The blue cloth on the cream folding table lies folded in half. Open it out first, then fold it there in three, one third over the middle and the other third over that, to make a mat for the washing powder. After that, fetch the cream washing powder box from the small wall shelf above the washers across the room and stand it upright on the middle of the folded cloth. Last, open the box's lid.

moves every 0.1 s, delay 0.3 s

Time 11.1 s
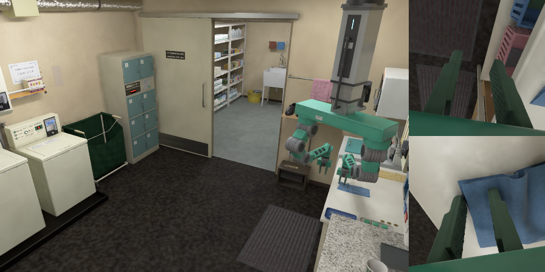C524 R784847767496600502584504445025e762761677 L751835790500600500584500446036e678759730

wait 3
R499502499501500501490
R499502499501500501490
R499503499501500501490
R499504499
R499504499500500501500
R499503499500500501492
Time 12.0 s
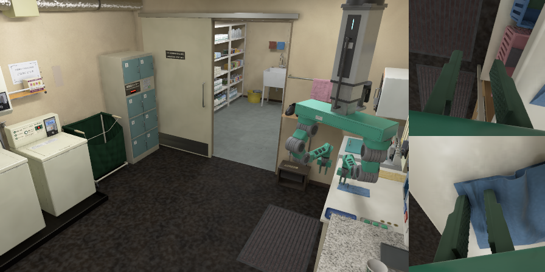C524 R784847767496600503584505445019e762761677 L750835790500600500584500446036e678759730

R499501499500500500495
R499500498499500499500
R500496497498504499500
R501491496498508499500
R502485495498514498500
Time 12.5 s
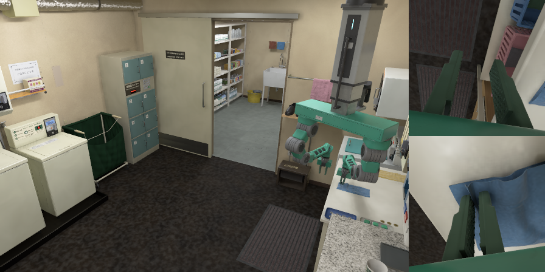C524 R784847767496600504584506445008e762761677 L750835790500600500584500446036e678759730

R501483491498518497500 L502500499
R500484489498521498500 L505501496
R499488486499522499500 L508501494
R499491485499522500500 L510501492
R499493485499521500500 L511501493
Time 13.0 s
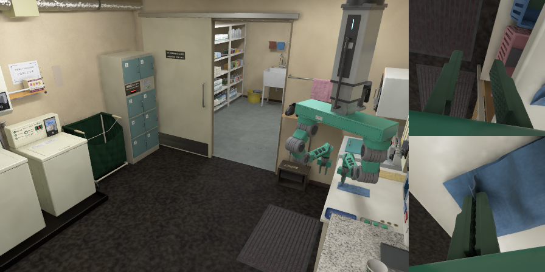C524 R784843765499600501574501433002e761761675 L751835790500600500584500446036e678759730

R499493485500521500500e497500486 L511501492e502502502
R499493485500521500500 L511501493
R498493484500522500500 L511501491
R498494485500521500500 L512502492
R498495485500521500500 L514502490
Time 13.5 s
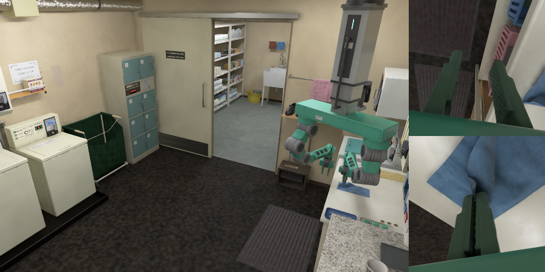C524 R784838758500600500545500411002e759763668 L755835787500600500584500446036e679760732

R497498485499521500500 L517502488
R497500485499522500500 L520502486
R496502485500522500500 L522502485
R496502485500522500500 L523502484
R496503485500521500500 L523503484
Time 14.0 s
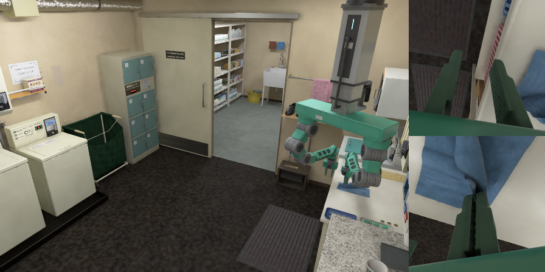C524 R783835751500600500512500401002e757764660 L762836783500600500584500446036e681761733

R495502486500521500500 L523503485
R496502486500521500500 L522503485
R496502486499521501500 L522502484
R496503486499521501500 L522502484
R497502489500517500500 L518502487
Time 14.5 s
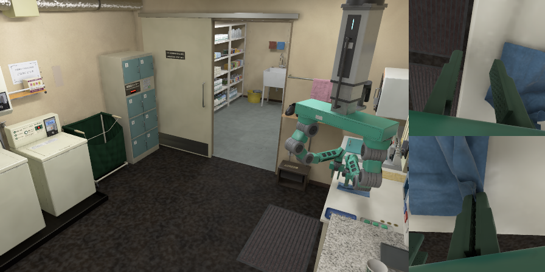C524 R781836744500600500475500403002e755767653 L772837775500600500584500446036e687762736

R498501492500512500500 L513501491
R498500495500507500500 L506501495
hold
R500500500 L501500500
hold
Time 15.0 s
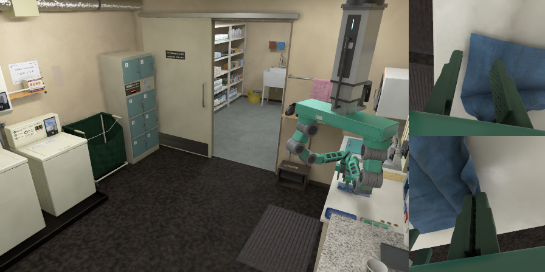C524 R779837738500600500448500415002e754768647 L782838769500600500584500446036e693763737

hold
L499506500499499499500
L498513500499497498500
L498518500498496498500
L499518500499496498500
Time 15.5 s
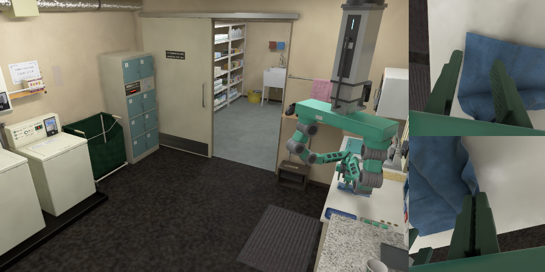C524 R779837737500600500445500416002e754768647 L782838769500600500584500446036e694763738

L500515500499498498500
L499511500
hold
hold
L500502500500500500464
